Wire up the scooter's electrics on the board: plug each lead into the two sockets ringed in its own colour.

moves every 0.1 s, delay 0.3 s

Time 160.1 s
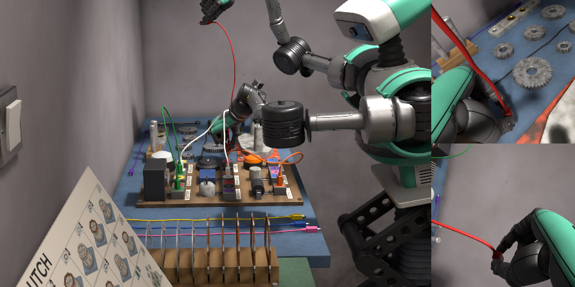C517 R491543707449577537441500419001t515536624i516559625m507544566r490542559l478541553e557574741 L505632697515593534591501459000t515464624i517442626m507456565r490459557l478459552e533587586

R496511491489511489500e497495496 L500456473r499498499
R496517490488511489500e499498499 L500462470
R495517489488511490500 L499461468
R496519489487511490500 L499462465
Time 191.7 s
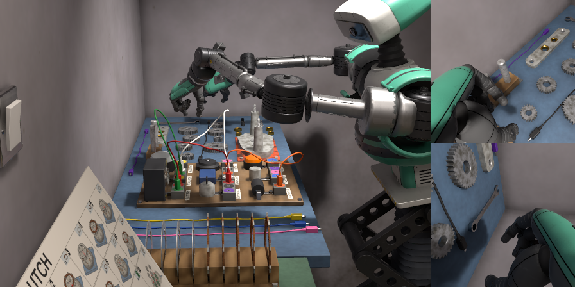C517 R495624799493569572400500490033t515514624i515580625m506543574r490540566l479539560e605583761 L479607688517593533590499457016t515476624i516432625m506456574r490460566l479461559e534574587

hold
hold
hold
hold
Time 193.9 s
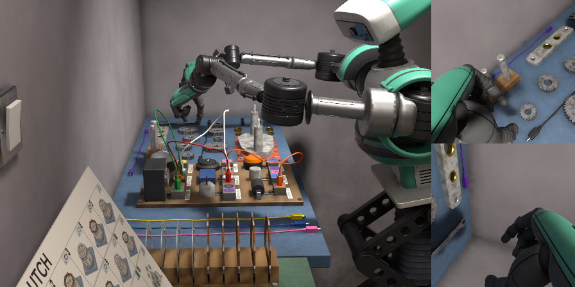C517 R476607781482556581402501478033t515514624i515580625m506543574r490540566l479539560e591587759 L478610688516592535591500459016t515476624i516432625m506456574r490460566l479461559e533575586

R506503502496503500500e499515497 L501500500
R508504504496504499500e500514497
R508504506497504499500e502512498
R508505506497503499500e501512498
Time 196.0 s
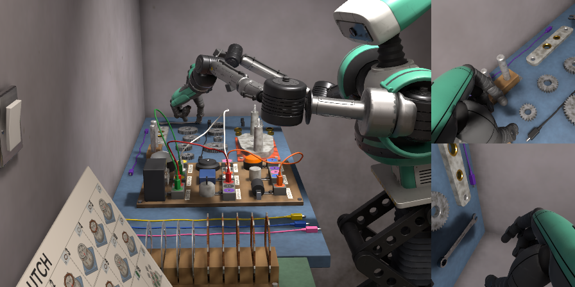C517 R480610782489565575401500486033t515514624i515580625m506543574r490540566l479539560e585612751 L478610688516592535591500459016t515476624i516432625m506456574r490460566l479461559e533575586

R510490511 L500497500
R518491521501501500500 L501495500
R523499527 L501495500
R526511531 L500496500
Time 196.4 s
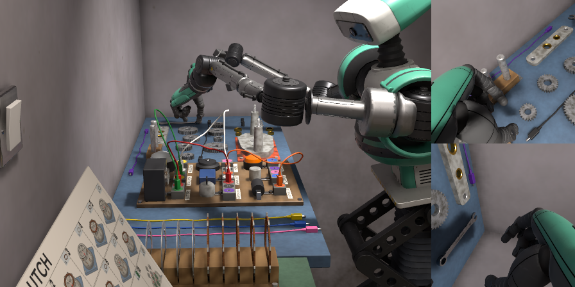C517 R481609783489565575401500486033t515514624i515580625m506543574r490540566l479539560e585612751 L478610688516592535591499459016t515476624i516432625m506456574r490460566l479461559e533575586

R524522529 L500498500
R519530523 L500501500
R513533516 L500503499
R508531509 L500504499
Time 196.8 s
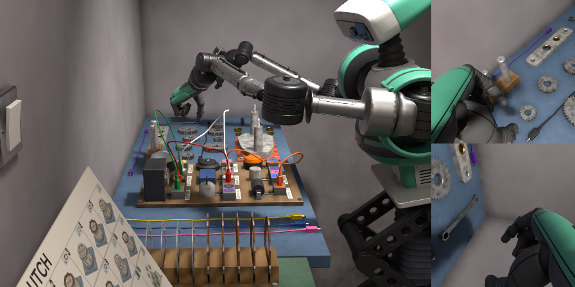C517 R490610794490565576401500487033t515514624i515580625m506543574r490540566l479539560e593611754 L479609688516592535591499459016t515476624i516432625m506456574r490460566l479461559e533574586

R504526504 L500503499
R502518501 L500502500
R501513500500501500500
hold
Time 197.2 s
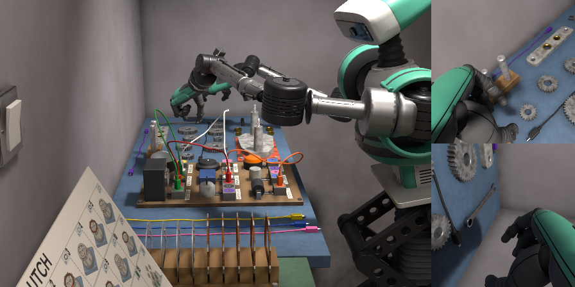C517 R495623800490565576401500487033t515514624i515580625m506543574r490540566l479539560e600618752 L479610688516592535591499459016t515476624i516432625m506456574r490460566l479461559e533575586

R500502500 L501500500
hold
hold
hold
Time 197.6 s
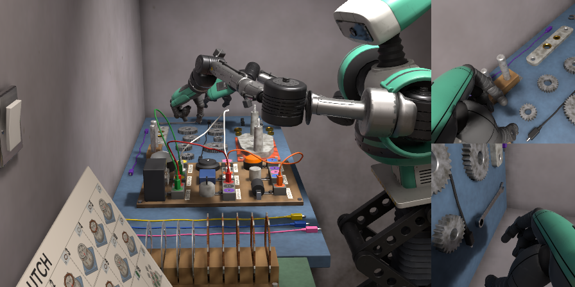C517 R495628800490565576401500488033t515514624i515580625m506543574r490540566l479539560e601620750 L478611688516592535591499459016t515476624i516432625m506456574r490460566l479461559e533575586

R500506499
R499515499
R499524499
R499528499501500499500
R499527499
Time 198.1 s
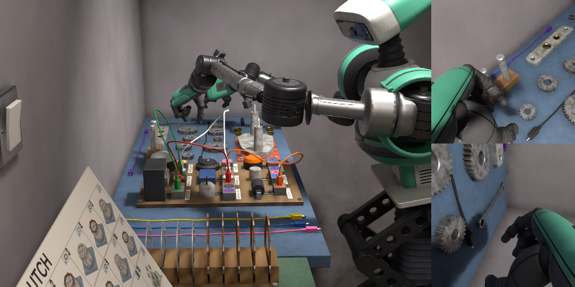C517 R495629800490565576401500488033t515514624i515580625m506543574r490540566l479539560e601620750 L479611688516592535591499459016t515476624i516432625m506456574r490460566l479461559e533575586

R500523499
R500515499
R500509500
R500504500
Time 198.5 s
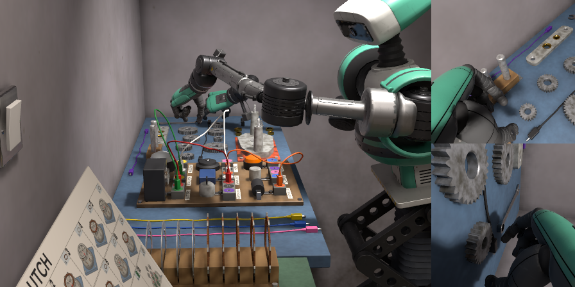C517 R495640800491564576401501488033t515514624i515580625m506543574r490540566l479539560e602624748 L479611688516592535591499459016t515476624i516432625m506456574r490460566l479461559e533575586

hold
hold
R500501500
R501499500t501502500i500498500
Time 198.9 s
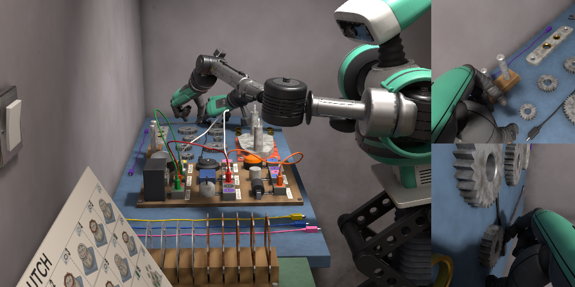C517 R495643800491564577401501488033t514514624i515580625m506543574r490540566l479539560e603625747 L479610688516592535591500459016t515476624i516432625m506456574r490460566l479461559e533575586

Rt501505500i501496500r500500499
R500499500t501510499i501491499m500500497r500500497l500500498
Rt501514498i501487498l501500497
Rt501510499m500500497r500500497
Rt500502500i500497500m500500497r500500497l501501497
Rt500498501i500502501r500500498l500500499
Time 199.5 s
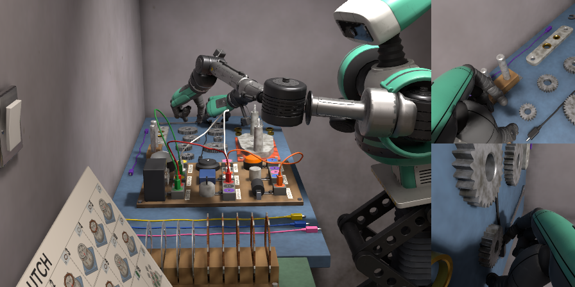C517 R495642800491564576401501488026t515518624i515576625m506543573r490540565l479539559e603625747 L479611688516592535591499459016t515476624i516432625m506456574r490460566l479461559e533575586

Rt500495501i500504501m500500501r500500501l500500501
Rt500494501i499506501
Rt500494501i499506501m500500502r500500502l500500502
Rm500500504r500500502l500500502
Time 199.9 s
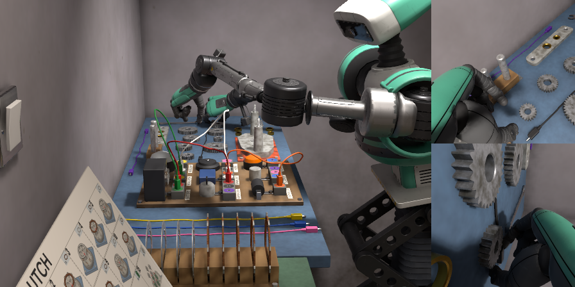C517 R495642800491564576401501488015t515526623i516568624m506543569r490540562l479539556e603625747 L479611688516592535591499459016t515476624i516432625m506456574r490460566l479461559e533575586

Rr500500502
Rt500503500i500498500r500500502
R500500499t501508499i501494499m500500499r499500500
Rt501513498i501489498m500500497r500500497l500500498
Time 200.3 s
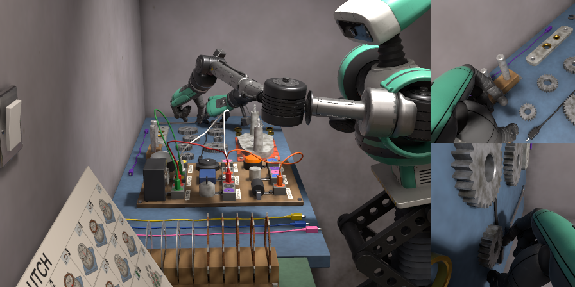C517 R495642800491564576401501488024t515520624i515574625m506543572r490540564l479539558e603625747 L479611688516592535591499459016t515476624i516432625m506456574r490460566l479461559e533575586

Rt501511498i501490498m500500497l501500497
Rt500502500i500497500m500500497r500500497
Rt500500501m500500497r500500497l501501498
Ri500500501m500500497l500501498
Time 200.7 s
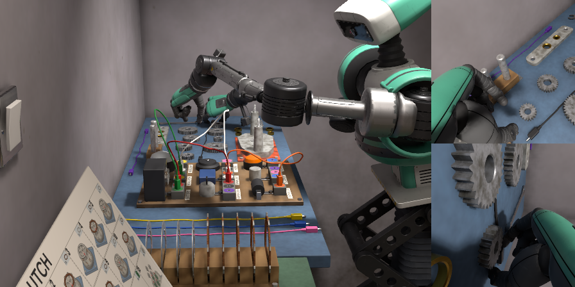C517 R495642799491564576401501488014t515527624i516569624m506543573r490540565l479539558e603625747 L479611688516592535591499459016t515476624i516432625m506456574r490460566l479461559e533575586

Rt500502500i500499500m500500497r500501498
R501500499t500503500i500497500m500501498r500501498l500501498
Rm500501498
Rt500503500i500497500r500501499
Ri500497499
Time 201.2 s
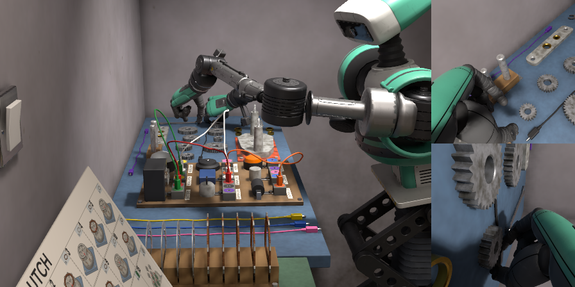C517 R495642799491564576401501488008t515531624i516565624m506543568r490540560l479540554e603625747 L479611688516592535591499459016t515476624i516432625m506456574r490460566l479461559e533575586

Rt500503499i500497499
R500500499i500497499
Ri500497500
hold
